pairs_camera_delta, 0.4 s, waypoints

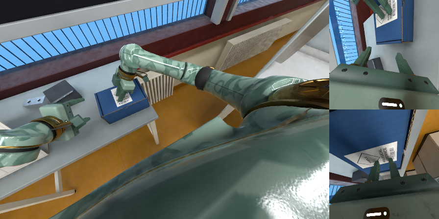R -217 -61 526, -48 63 61, 47 77 -43, 26. L -315 3 424, -1 -35 94, 3 93 35, 70. Base. Camera 1386, 0 -49 -87

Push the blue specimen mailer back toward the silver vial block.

R: position x=+57 y=-47 z=-1 rotation rx=-0.9 ry=-0.7 rz=+0.6 grip=+34 | L: position x=-35 y=+3 z=-30 rotation rx=+0.1 ry=+0.1 rz=+0.0 | base forward=+0 left=+0 turn_left=+0.0
